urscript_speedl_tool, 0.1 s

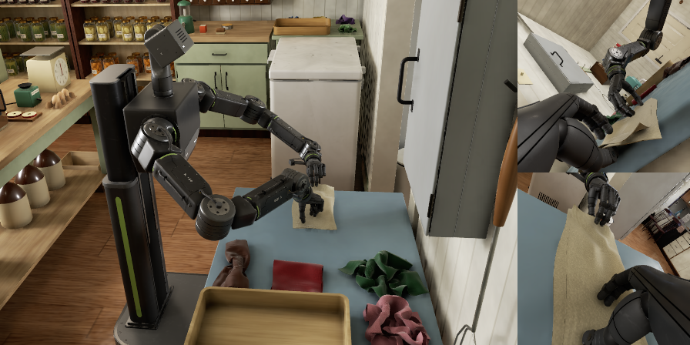R 136 902 1376, 0 100 -1, 66 1 76, 40, tips 13 13 105, 19 66 105, 6 66 105, -8 34 56, -18 33 49. L 172 898 1572, 4 65 -76, -3 76 65, 15, tips 13 -27 103, 19 -54 105, 5 -56 104, -8 -35 52, -17 -33 47. Base. Camera 1675, -1 47 88, 100 3 0

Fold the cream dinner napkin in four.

speedl(in_tool([0.000, 0.000, 0.000, 0.00, 0.00, 0.00]), a=5) # right
rq_move(127) # right
set_thumb([0.000, 0.000, 0.000]) # right
set_index([0.000, 0.000, 0.000]) # right
set_middle([0.000, 0.000, 0.000]) # right
set_ring([0.000, 0.000, 0.000]) # right
set_little([0.000, 0.000, 0.000]) # right
speedl(in_tool([0.000, -0.003, -0.002, 0.00, 0.00, 0.00]), a=5) # left
rq_move(226) # left
set_thumb([0.000, 0.000, 0.000]) # left
set_index([0.000, 0.000, 0.000]) # left
set_middle([0.000, 0.014, 0.001]) # left
set_ring([0.000, 0.000, 0.000]) # left
set_little([0.000, 0.000, 0.000]) # left
set_base([0.000, 0.000, 0.00])
